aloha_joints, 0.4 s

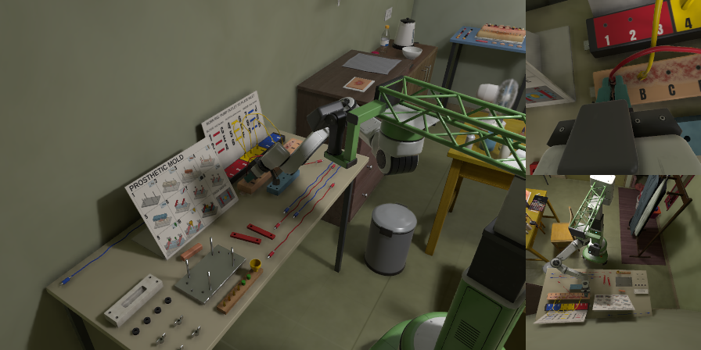R joints 29 92 -119 117 32 -61 97, 888 202 53, 62 18 -77, 28 -96 0, 11. Torso joints 361. Base. Camera -275 1103 1086, 63 -53 -57, -65 -76 -1
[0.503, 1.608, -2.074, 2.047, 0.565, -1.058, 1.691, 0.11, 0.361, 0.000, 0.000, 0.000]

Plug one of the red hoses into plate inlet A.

[0.554, 1.703, -2.048, 2.166, 0.688, -1.067, 1.661, 0.27, 0.363, 0.000, 0.000, 0.000]
